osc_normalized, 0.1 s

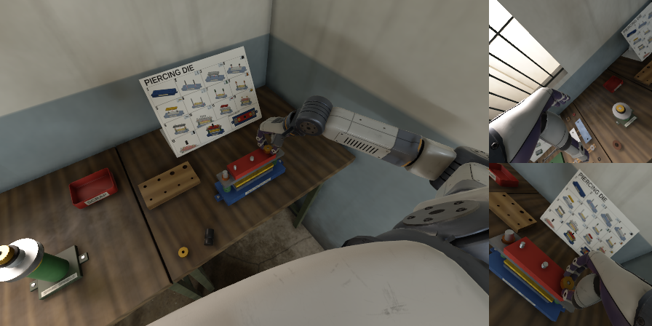R 501 -286 989, 2 1 -100, 95 32 2, 19, tips 14 29 124, 24 64 126, 6 63 125, -10 40 59, -21 39 54. L 358 514 1380, 0 0 -100, -100 0 0, 96, tips 15 12 123, 21 -106 124, 4 -106 125, -13 -107 122, -28 -104 102. Base. Head -24 53. Camera 118 -30 1514, 55 -24 -80, -41 -91 0

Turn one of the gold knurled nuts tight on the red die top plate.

[0.000, 0.000, 0.000, 0.000, -0.001, -0.272, 0.91, 0.000, 0.000, 0.000, 0.000, 0.000, 0.000, 0.000, 0.000, 0.000, 0.000, 0.000, 0.000, -0.001, 0.003, -0.007, 0.000, 0.000, 0.000, 0.000, 0.000, 0.000, -1.00, 0.000, 0.000, 0.000, 0.000, 0.000, 0.000, 0.000, 0.000, 0.000, 0.000, 0.000, 0.000, 0.000, 0.000, 0.000, 0.000, 0.000, 0.000, 0.000, 0.000]
